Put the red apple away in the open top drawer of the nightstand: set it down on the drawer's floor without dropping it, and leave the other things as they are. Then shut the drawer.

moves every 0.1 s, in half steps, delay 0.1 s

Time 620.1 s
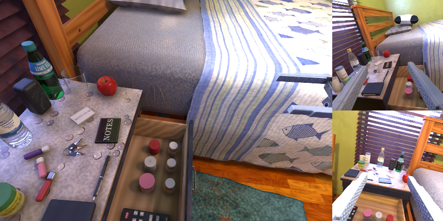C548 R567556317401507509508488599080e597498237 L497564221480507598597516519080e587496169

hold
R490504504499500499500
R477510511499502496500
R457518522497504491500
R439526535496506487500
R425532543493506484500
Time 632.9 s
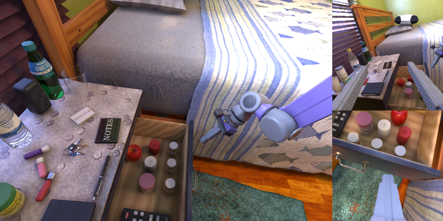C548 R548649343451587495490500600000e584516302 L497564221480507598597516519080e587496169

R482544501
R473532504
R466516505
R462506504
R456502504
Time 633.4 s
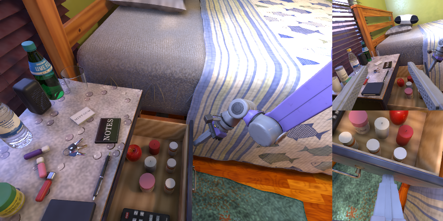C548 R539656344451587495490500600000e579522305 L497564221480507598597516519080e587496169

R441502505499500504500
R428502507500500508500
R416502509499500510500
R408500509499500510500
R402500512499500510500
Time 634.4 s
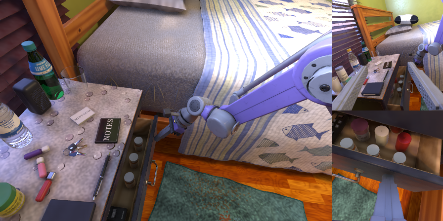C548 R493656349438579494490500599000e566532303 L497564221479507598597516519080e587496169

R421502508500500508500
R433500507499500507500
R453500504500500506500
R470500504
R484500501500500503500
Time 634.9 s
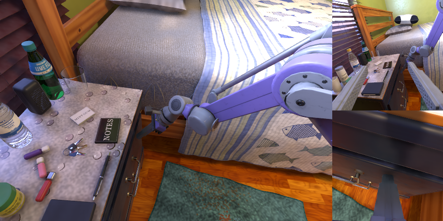C548 R480656351435576494490500600000e562537303 L497564221480507598597516519080e587496169

hold
R500500500
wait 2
R500500500
R499500501
R497500500
R496500501
R496500501
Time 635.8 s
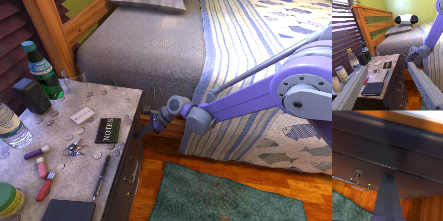C548 R480656351435575494490500600000e562538303 L497564221480507598597516519080e587496169

R496500501
R496500501
R494500500
R494500500
R493500501
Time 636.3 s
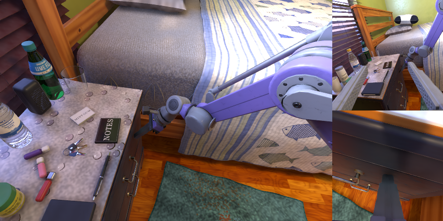C548 R479656351435576493490500600000e561538303 L497564221480507598597516519080e587496169

R500500500500500500500
hold
hold
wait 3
R513496499
R528492497500500500540
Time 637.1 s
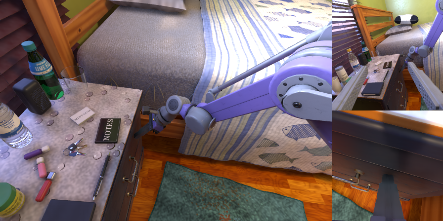C548 R481656351435575494490500600000e562538303 L497564221480507598597516519080e587496169

R547484496500500500540
R558478493500500500540
R569468491500500500540
R574460492500500500540
R565458492500500500540
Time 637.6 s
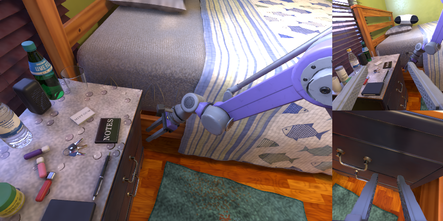C548 R498648349434575494490500600059e568528301 L497564221480507598597516519080e587496169

R552464493500500500528
R538474496
R525482497
R513492499
hold
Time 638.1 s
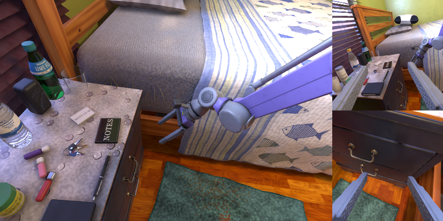C548 R505643348434575494490500600080e573521299 L497564221480507598597516519080e587496169

hold
hold
hold
hold
hold
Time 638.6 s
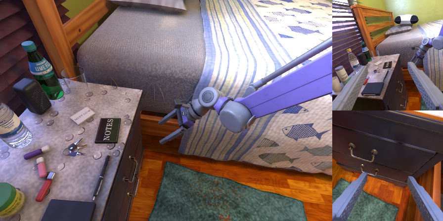C548 R505643348434575494490500600080e573521299 L497564221480507598597516519080e587496169

hold
hold
hold
hold
hold
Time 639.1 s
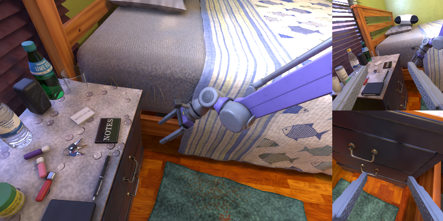C548 R505643348434575494490500600080e573521299 L497564221480507598597516519080e587496169

done
